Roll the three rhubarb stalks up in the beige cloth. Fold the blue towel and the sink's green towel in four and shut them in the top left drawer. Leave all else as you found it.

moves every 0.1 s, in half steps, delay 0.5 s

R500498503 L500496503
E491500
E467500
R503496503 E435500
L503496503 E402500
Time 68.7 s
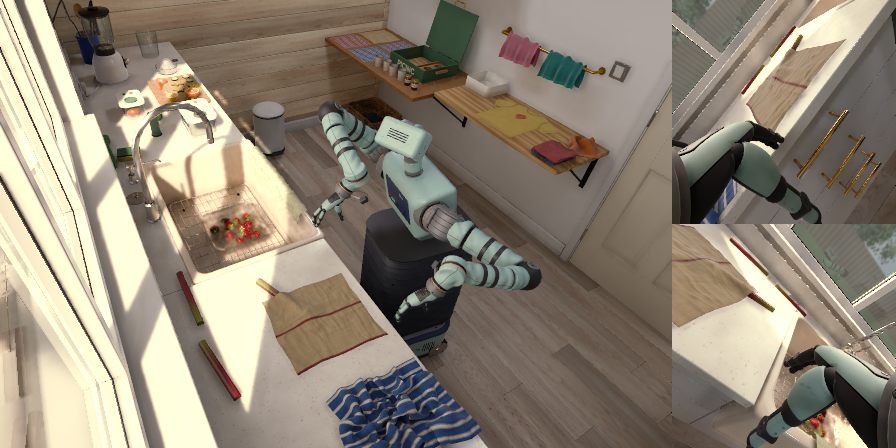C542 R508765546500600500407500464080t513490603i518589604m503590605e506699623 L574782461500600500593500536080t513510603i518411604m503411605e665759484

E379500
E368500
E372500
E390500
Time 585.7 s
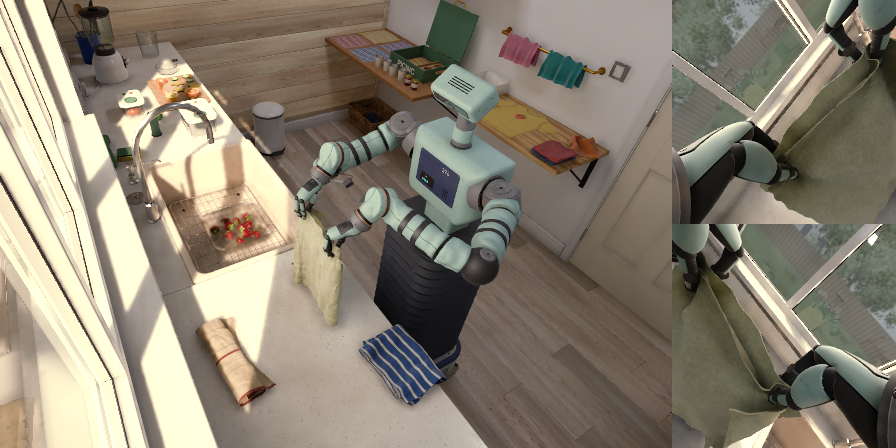C542 R484719502488599490424484437000t513532605i519541605m507541606e505726579 L506719465485599495593516533000t512467605i517458605m505460605e594693433

R430492528495500504500 L430494528496500507500
R436494530495500504500 L434494529497500505500
R443494529497500505500 L442494531499500506500
R455494529497500505500 L455496529499500506500
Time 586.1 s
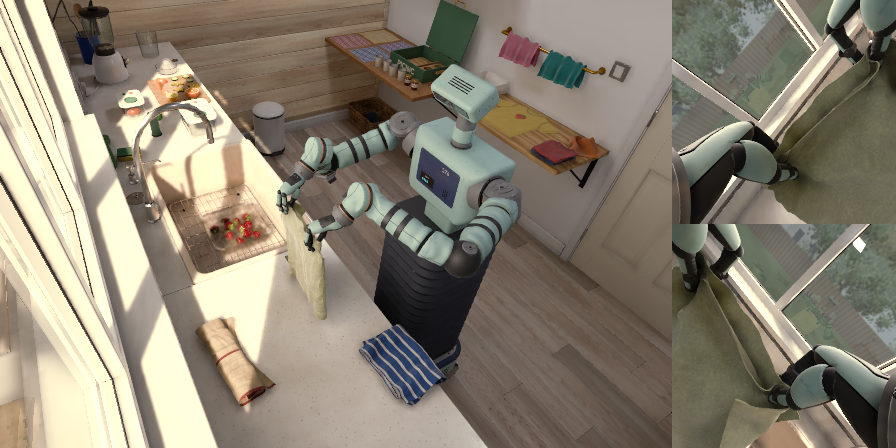C542 R470717504484598486425479437000t513532605i519541605m507541606e503725583 L491717467480598493592521533000t512467605i517458605m505460605e583694441

R468494527 L468496527
R480498526 L481500528
R490502524 L489504526
R495508525 L493508524
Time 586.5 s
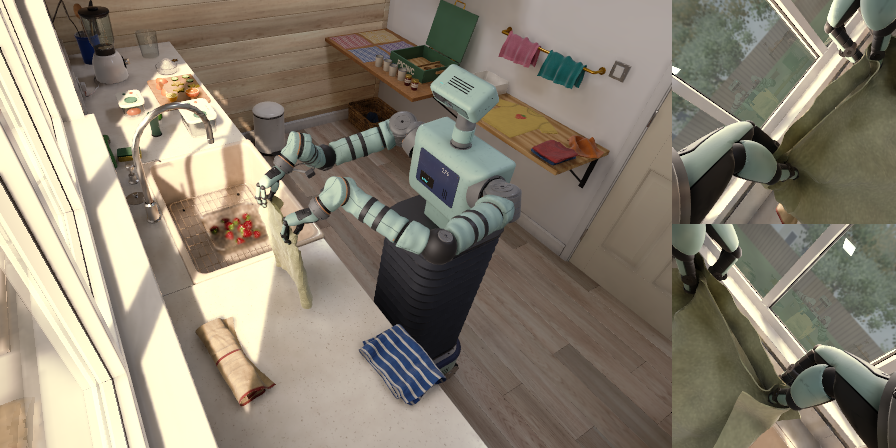C542 R454716510481597483426474438000t513532605i519541605m507541606e501723588 L475716473477597491591525532000t512467605i517458605m505460605e572694452

R496512523 L495512520
R499512518 L499514518499500502500
R502512513 L504512514
R508510507 L509510508
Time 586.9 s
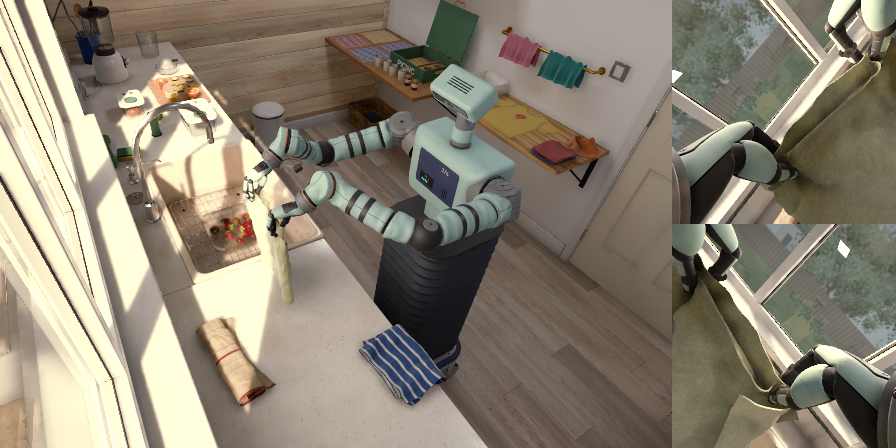C542 R447716516479596482426473439000t513532605i519541605m507541606e501723592 L468716479475596491591527532000t512467605i517458605m505460605e567694459

R515508506503500499500 L515508506501500498500
R521506508 L519506507
R524506510502500497500 L524506510502500497500
R525506513502500497500 L528506512
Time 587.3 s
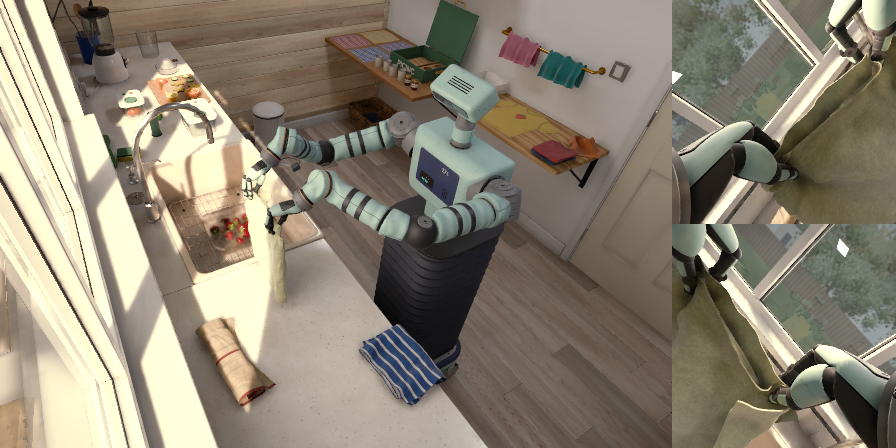C542 R445720521479596482426472439000t513532605i519541605m507541606e501726596 L466720483474596490591528532000t512467605i517458605m505460605e565696462

R529506515504500498500 L529506515502500497500
R530506516505500496500 L530508516503500495500
R530508516503500495500 L533508515501500494500
R532508517502500497500 L533508515500500496500
